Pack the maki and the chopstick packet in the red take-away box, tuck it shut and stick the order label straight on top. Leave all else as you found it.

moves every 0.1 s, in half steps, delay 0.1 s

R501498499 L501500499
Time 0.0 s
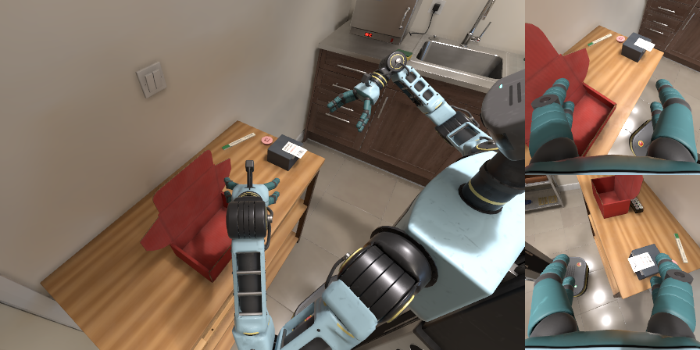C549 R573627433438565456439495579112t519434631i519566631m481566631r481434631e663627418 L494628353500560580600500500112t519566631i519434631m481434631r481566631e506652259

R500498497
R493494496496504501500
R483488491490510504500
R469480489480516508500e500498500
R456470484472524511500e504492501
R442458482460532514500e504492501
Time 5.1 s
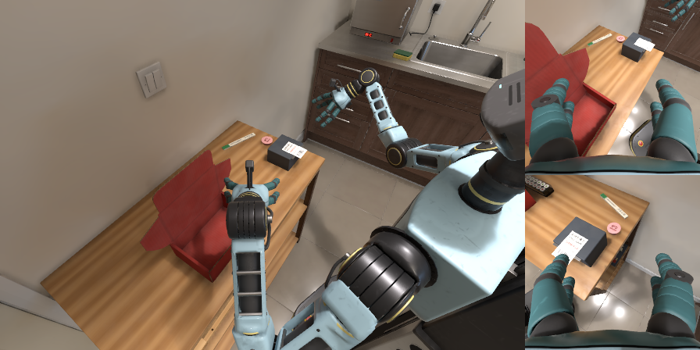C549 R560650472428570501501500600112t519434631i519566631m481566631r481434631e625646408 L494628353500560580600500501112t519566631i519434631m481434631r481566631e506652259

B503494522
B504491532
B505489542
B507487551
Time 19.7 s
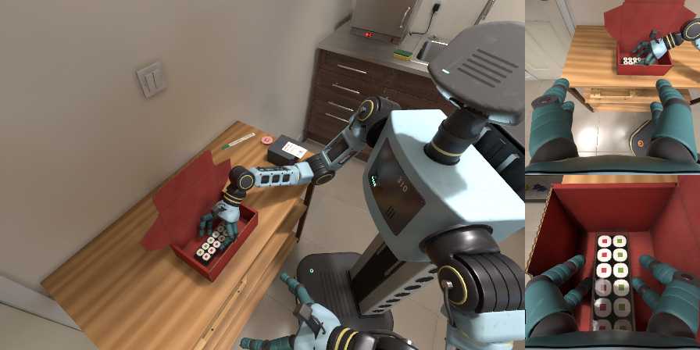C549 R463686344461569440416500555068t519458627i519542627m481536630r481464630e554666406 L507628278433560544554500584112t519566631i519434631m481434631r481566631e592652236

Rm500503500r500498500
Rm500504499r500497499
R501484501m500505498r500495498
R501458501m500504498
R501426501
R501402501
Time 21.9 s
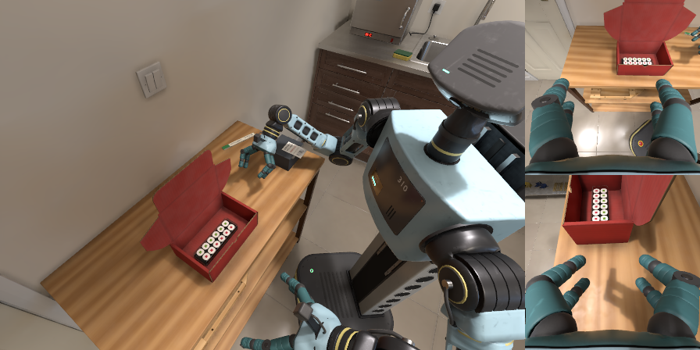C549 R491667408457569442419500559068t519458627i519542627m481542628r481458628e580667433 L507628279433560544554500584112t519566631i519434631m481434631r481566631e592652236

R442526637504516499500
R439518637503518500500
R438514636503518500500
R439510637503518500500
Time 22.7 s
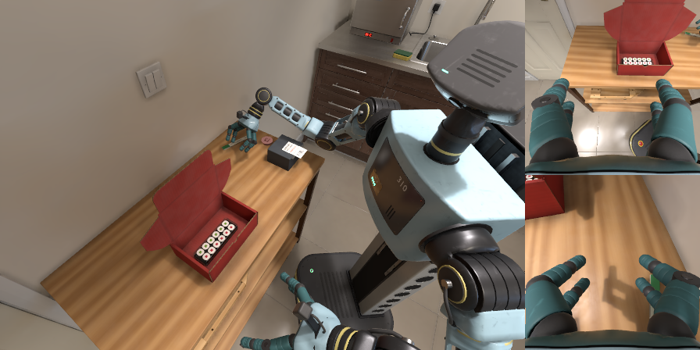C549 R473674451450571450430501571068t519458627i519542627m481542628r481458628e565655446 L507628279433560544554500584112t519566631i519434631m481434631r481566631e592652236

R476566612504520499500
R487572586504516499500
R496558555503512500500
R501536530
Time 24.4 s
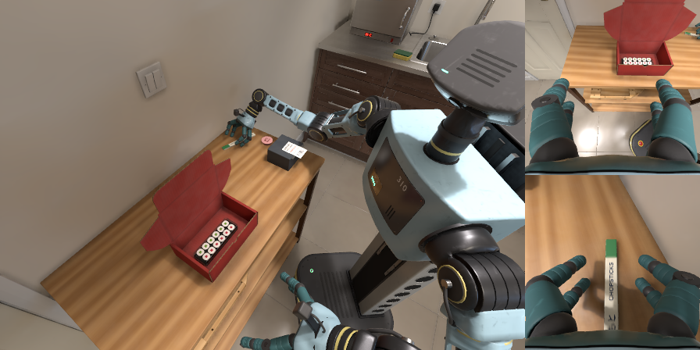C549 R469688471445572457439500579054t519464622i519534621m481535621r481466621e560651449 L507628279433560544554500584112t519566631i519434631m481434631r481566631e592652236

Rt500508491i500494491m500493491r500507491
Rt500502500i500496498m500495498r500504498
Rt500502498i500499498m500499498r500501498
Rt500503498i500496498m500496498r500504498
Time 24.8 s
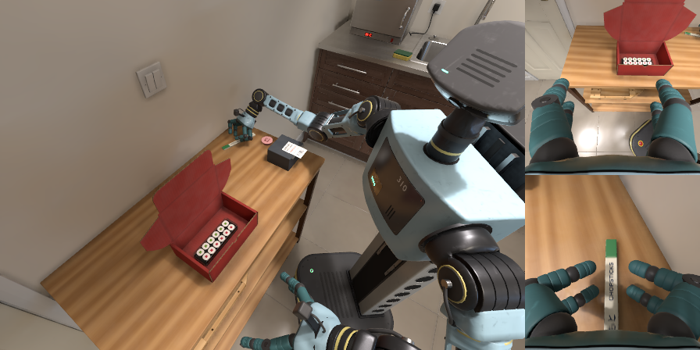C549 R469688471445572457439500579035t519474612i519525611m481525611r481475611e560651449 L507628279433560544554500584112t519566631i519434631m481434631r481566631e592652236

Rt500507495i500490495m500490495r500510495
Rt500500499i500498499m500499499r500501499
Ri500503501m500503501r500497501
hold
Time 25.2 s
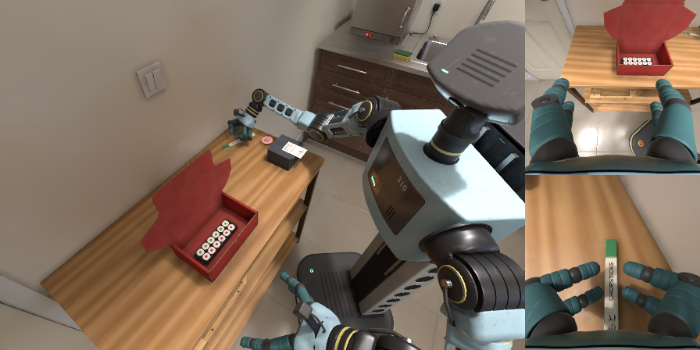C549 R469688471445572457439500579028t519477609i519521608m481521608r481479609e560651449 L507628279433560544554500584112t519566631i519434631m481434631r481566631e592652236

Rr500497501
hold
Rm500501500
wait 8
R501500499
R500506497
R501510496
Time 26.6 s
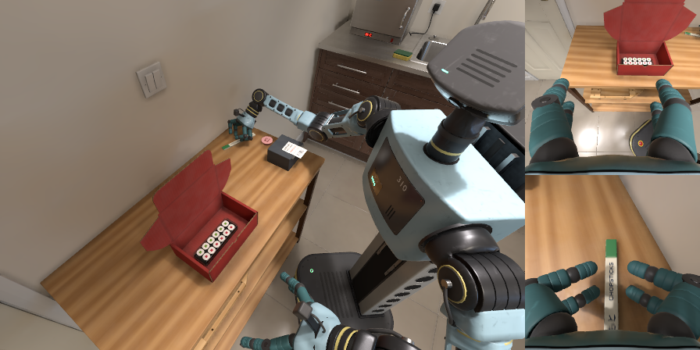C549 R469688471445572457439500579033t519476609i519525610m481525610r481476610e560651449 L507628279433560544554500584112t519566631i519434631m481434631r481566631e592652236

R500512494
R501512496
R501514499
R501514499
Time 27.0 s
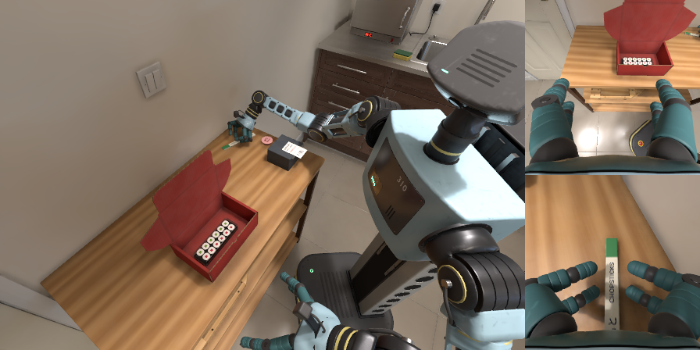C549 R468690470445572457439500579033t519476609i519525610m481525610r481476610e560651448 L507628279433560544554500584112t519566631i519434631m481434631r481566631e592652236

R501514499
R501514499
R501514499
R501498499
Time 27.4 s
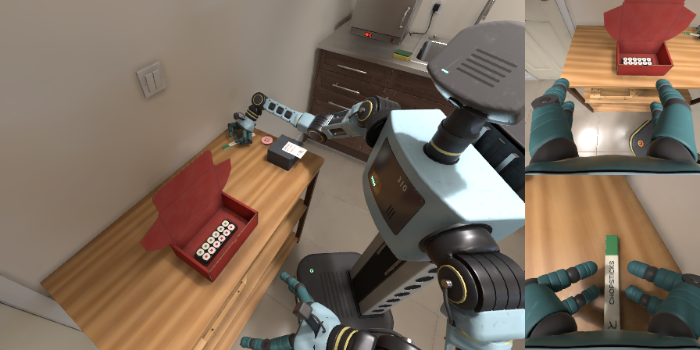C549 R468692470445572457439500579033t519476609i519525610m481525609r481476609e560651448 L507628279433560544554500584112t519566631i519434631m481434631r481566631e592652236

Rr500499500
hold
hold
Rr500499501
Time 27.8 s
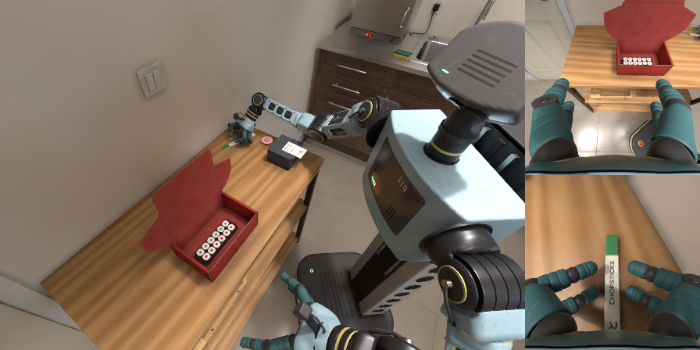C549 R468692470445572457439500579033t519476609i519525610m481524609r481475609e560651448 L507628279433560544554500584112t519566631i519434631m481434631r481566631e592652236

hold
Rt500505500i500496499m500495500r500505500
R503500500r500505500
R503502500t500505500i500495500m500495500
Rt500505500i500495500m500495500r500505500
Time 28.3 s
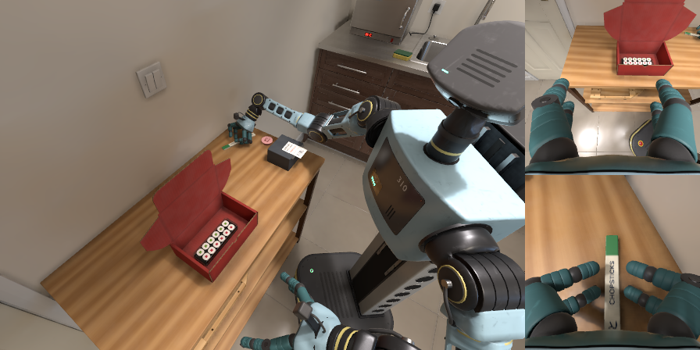C549 R468692470445572457439500579025t519480609i519522609m481521609r481479609e560651448 L507628279433560544554500584112t519566631i519434631m481434631r481566631e592652236

R501502499t500505500i500495500m500495500r500505500
R500502500t500505500i500495500m500495500r500505500
Rt500505500i500495500m500495500r500505500
Rt500505500i500495500m500501500r500499500
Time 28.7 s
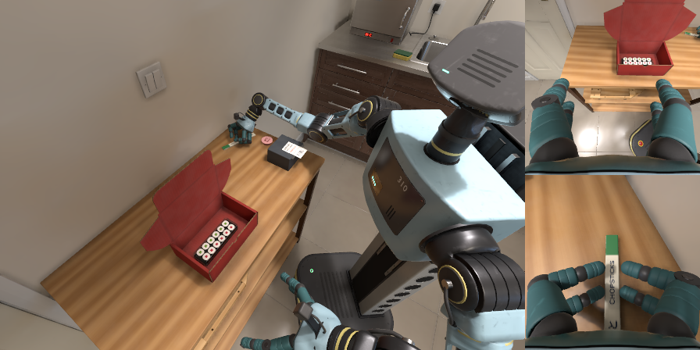C549 R468692470445572457439500579014t519486609i519516609m481516609r481483609e560651448 L507628279433560544554500584112t519566631i519434631m481434631r481566631e592652236

Rt500505500i500495500m500501500r500499500
Rt500505500i500495500
R501496499t500505500i500495500
R503478500t500505500i500495500
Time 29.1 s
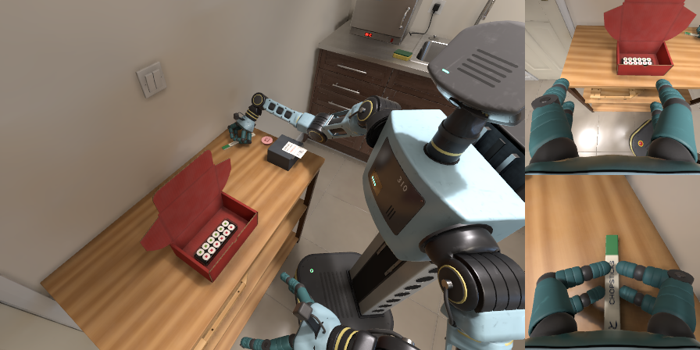C549 R468692470445572457439500579002t519492609i519510609m481516609r481483609e560651448 L507628279433560544554500584112t519566631i519434631m481434631r481566631e592652236

R507456493t500503500i500495500
R524434476501496501500t500500499i500499499m500498499r500502499
R544424451500492500500t500501498i500497497m500496498r500504498
R561422425500490500500
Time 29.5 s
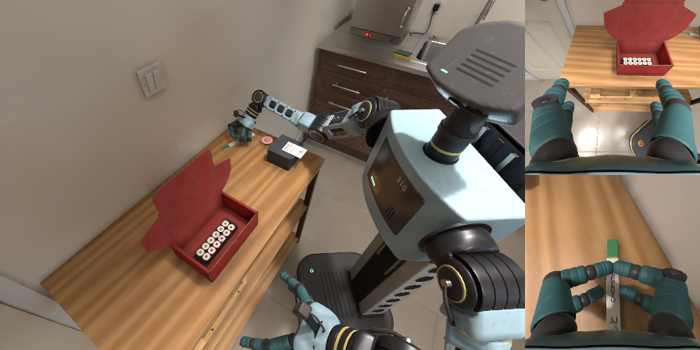C549 R470685469445572457438500579000t519494609i519508610m481516609r481483609e564653448 L507628279433560544554500584112t519566631i519434631m481434631r481566631e592652236

R569424405500486500500t500502500i500497500m500496500r500504500
R571432390499486499500m500496501r500504501
R568438378497484500500i500497500m500496501r500504501
R562446373497484500500m500496501r500504501
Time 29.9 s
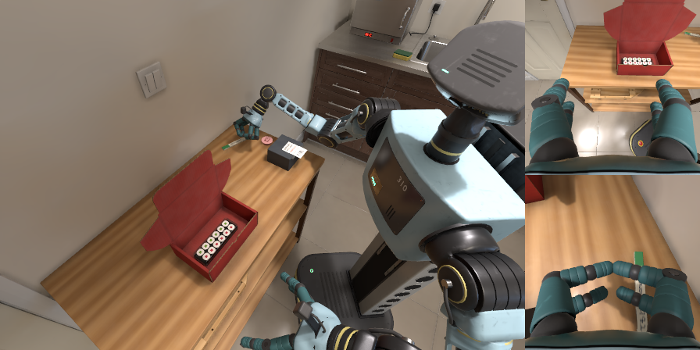C549 R480674454448572455434499575000t519495610i519507610m481511608r481488609e574659445 L507628279433560544554500584112t519566631i519434631m481434631r481566631e592651236

R557454367497486500500m500496501r500505501
R548460361499486499500m500495500r500505500
R541466357499486499500t500501499r500505500
R531470353497486500500t500502498i500497497m500499498r500501498
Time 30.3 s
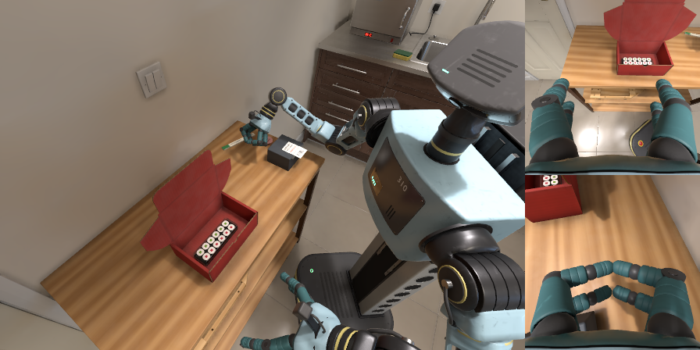C549 R489666433451572452429499570000t519494610i519507610m481507609r481493609e580663440 L507628279433560544554500584112t519566631i519434631m481434631r481566631e592651236

R523474353497488500500i500496497m500498498r500502498
R513476352497488500500
R503478350497490500500
R495480350497490500500i500497498
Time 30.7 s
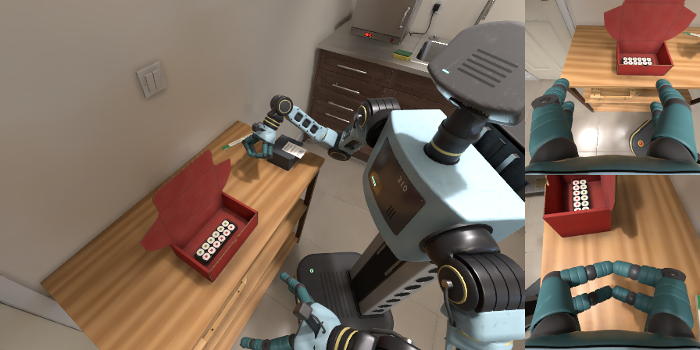C549 R492662409454573449425499566000t519495609i519507610m481506609r481493609e579666435 L507628279433560544554500584112t519566631i519434631m481434631r481566631e592651236

R485482351497490500500e443510458
R475486353497490500500
R465490354499490501500t500501499
R453494357499492501500i500498498
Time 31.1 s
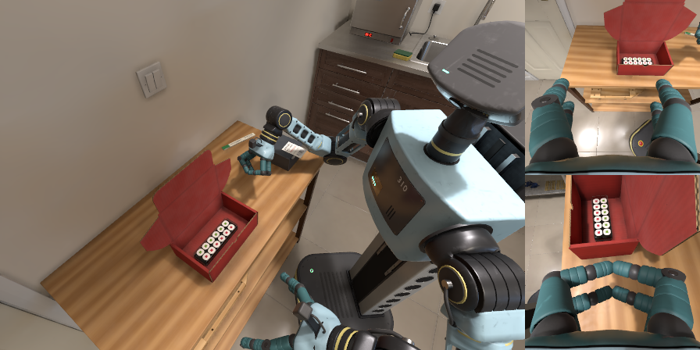C549 R489660385457572446422500562000t519495609i519507610m481506609r481493609e569667428 L507628279433560544554500584112t519566631i519434631m481434631r481566631e592651236

R445500360499492501500
R434508366499492501500
R428516371499492501500i500498498
R420524380499492501500
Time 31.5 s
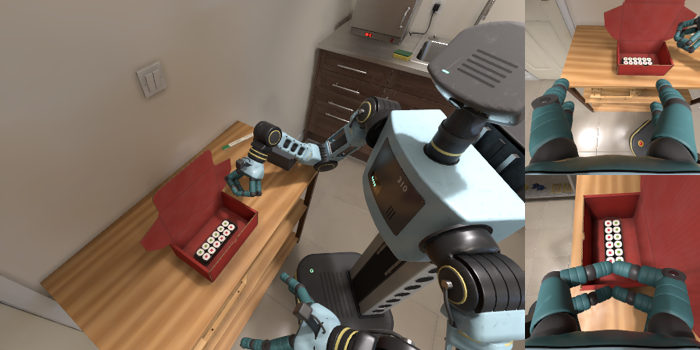C549 R479660363460572444419500558000t519494609i519507610m481506609r481493609e556665418 L507628279433560544554500584112t519566631i519434631m481434631r481566631e592651236

R417530391t500501499
R425530411500496503500
R441526435500496503500i500498498
R465516462
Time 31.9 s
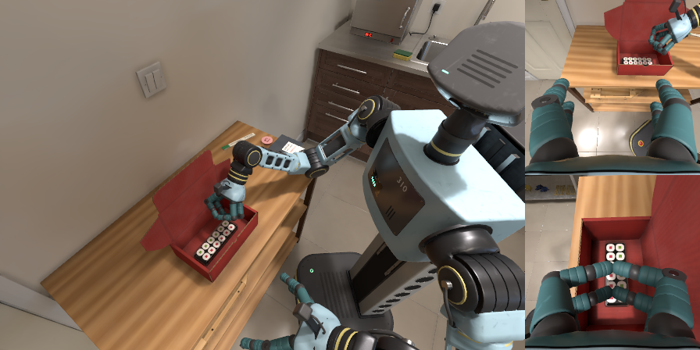C549 R466665346462573442417501555000t519494609i519507609m481506609r481493609e546661408 L507628278433560544554500584112t519566631i519434631m481434631r481566631e592652236

Rt500500499
R496502496
hold
Rt500501499
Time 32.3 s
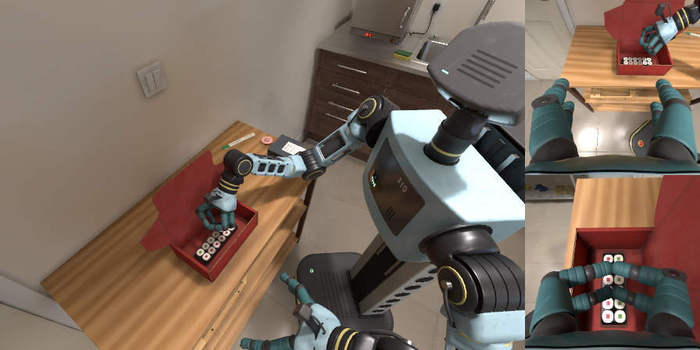C549 R463667343462572442416500555000t519493609i519507609m481506609r481493609e545660406 L507628278433560544554500584112t519566631i519434631m481434631r481566631e592652236

hold
hold
hold
R501498504
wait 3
R521492521i500499499m500499499r500501499
R544484541500502500500t500494501i500506500m500505500r500495500
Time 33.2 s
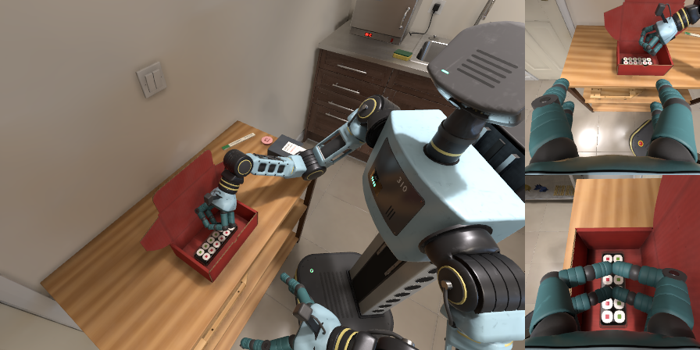C549 R463667343462572442416500555000t519494608i519507609m481506609r481493609e545660407 L507628278433560544554499584112t519566631i519434631m481434631r481566631e592652236

R571474571t500485501i500515501m500513501r500488501
R589470589500502500500t500483501i500518501m500517501r500484501
R593472608500502500500t500487500i500514500r500487500
R592476617500504500500
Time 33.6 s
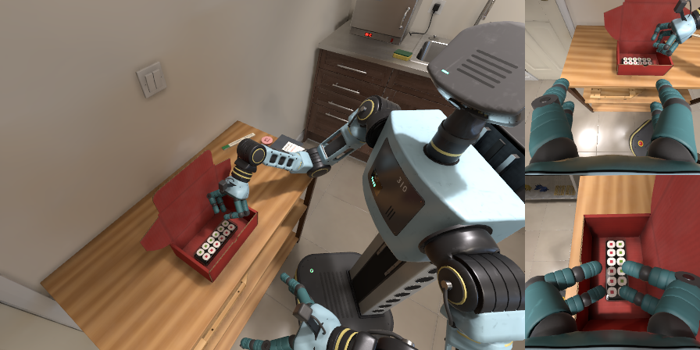C549 R475662356460572443417499556030t519477610i519523610m481521610r481479610e554665416 L507628278433560544554499584112t519566631i519434631m481434631r481566631e592652236

R583482626501504499500i500502499
R573488633501504499500
R558494640501504499500t500501500
R544500646500506497500e569498555
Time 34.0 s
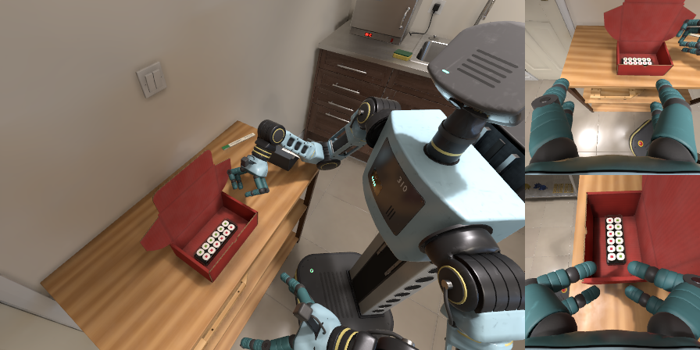C549 R487660376458571444419499559033t519475609i519525609m481524610r481476609e568667427 L507628278433560544554499584112t519566631i519434631m481434631r481566631e592652236

R527506649500508497500i500499500e558494547
R511510650501508499500e545492540
R497514650501508499500
R484518648501510499500
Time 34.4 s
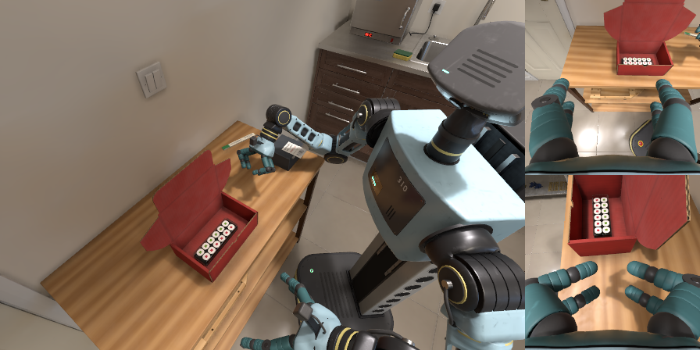C549 R490661400457571445422500562032t519476609i519524609m481524610r481476609e576666434 L507628279433560544554500584112t519566631i519434631m481434631r481566631e592652236

R473520648501510499500
R463522647501512499500
R455524644501512501500
R449526641501514501500
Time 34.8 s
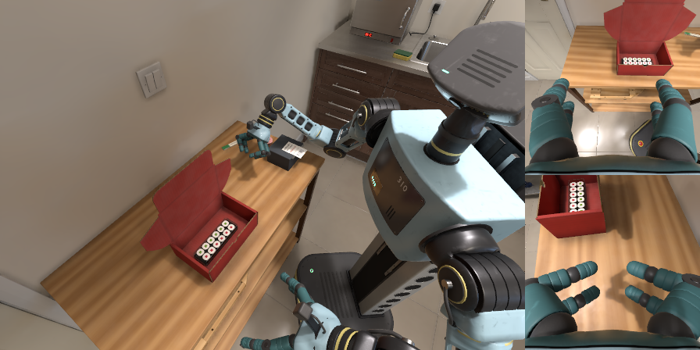C549 R485665423454572448425501566032t519476609i519524609m481524610r481476609e575663440 L507628279433560544554500584112t519566631i519434631m481434631r481566631e592652236

R445530637501514501500
R443536636503514500500
R445544634503514500500
R448552631503516500500
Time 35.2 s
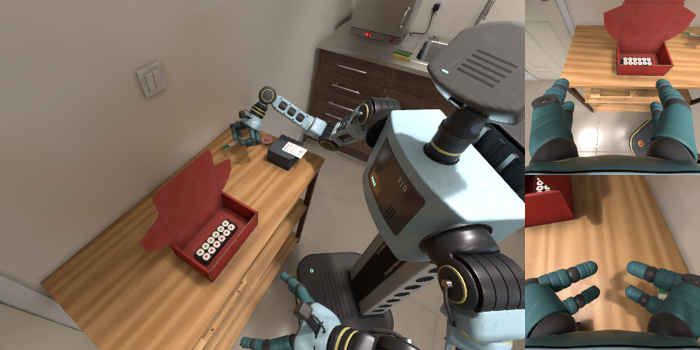C549 R476670445451572450429501571032t519476609i519524609m481524610r481476609e569657445 L507628279433560544554500584112t519566631i519434631m481434631r481566631e592652236

R456564629501518501500
R465574620501518501500
R479574600503516500500
R490566575503514500500
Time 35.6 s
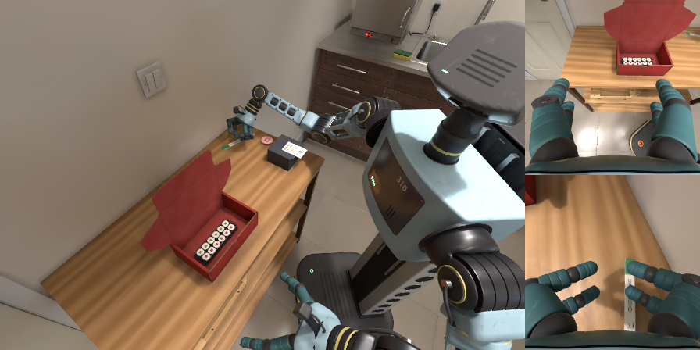C549 R469681465447571454435501576032t519476609i519524609m481524610r481476609e562652449 L507628279433560544554500584112t519566631i519434631m481434631r481566631e592652236

R499546547
hold
hold
hold
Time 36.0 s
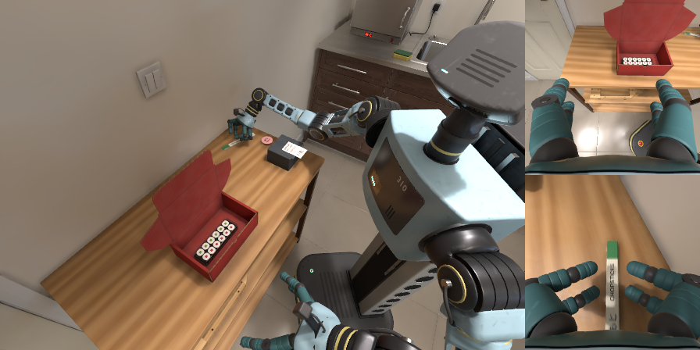C549 R469687471445572457438500579032t519476609i519524609m481524610r481476609e561650449 L507628279433560544554500584112t519566631i519434631m481434631r481566631e592652236

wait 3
R501498499
R501498496
hold
hold
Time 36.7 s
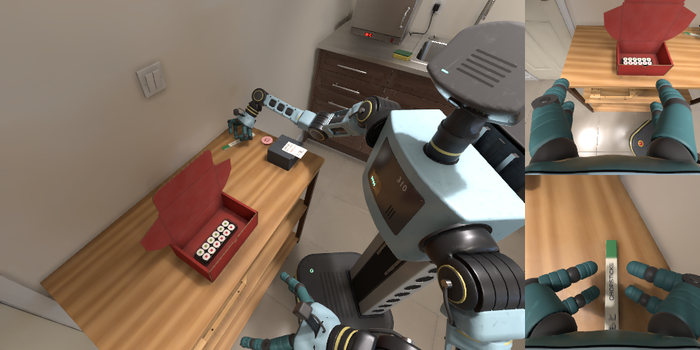C549 R468687470445572457439500579032t519476609i519524609m481524610r481476609e561651449 L507628279433560544554500584112t519566631i519434631m481434631r481566631e592652236

hold
R501510499
R501522496
R501528496
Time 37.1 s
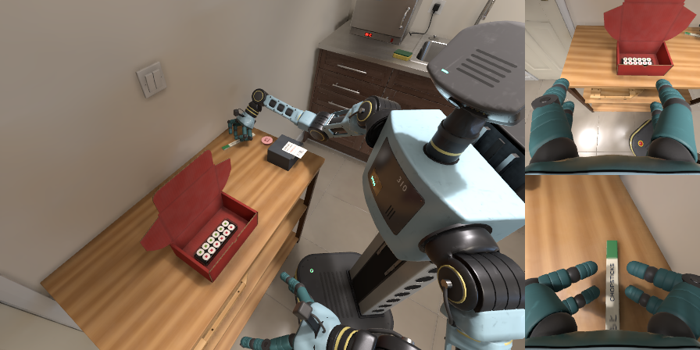C549 R468688470445572457439500579032t519476609i519524609m481524610r481476609e561651449 L507628279433560544554500584112t519566631i519434631m481434631r481566631e592652236

R501526496
R501516499
R501508499
hold
